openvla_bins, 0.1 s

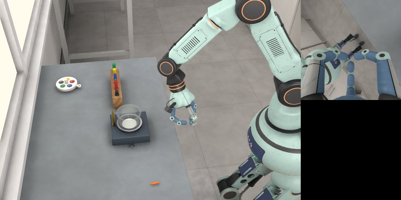R 151 89 1349, 33 87 38, -38 -25 89, 18, tips 0 -17 132, 15 8 132, -15 8 132. Base. Camera 1109, 0 -75 -66

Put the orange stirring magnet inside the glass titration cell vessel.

117 143 124 139 125 130 33 128 128 128 128 128 128 128 128 128 128 128 128
